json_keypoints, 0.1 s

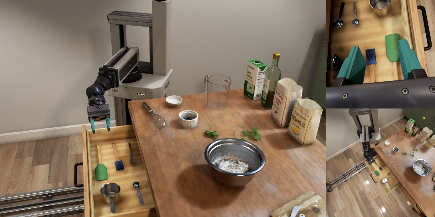R 586 94 195, 69 44 -58, 54 -84 0, 54. Base. Camera 1662 710 1009, -82 -26 -51, -30 96 0
{"arm": {"points": [503.6, 41.2, 264.6, 565.8, 125.1, 194.8, 605.9, 62.9, 195.0]}, "base": [0.0, 0.0, 0.000]}

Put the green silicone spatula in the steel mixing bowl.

{"arm": {"points": [504.1, 41.5, 236.9, 566.0, 125.2, 166.7, 606.0, 63.0, 166.8]}}
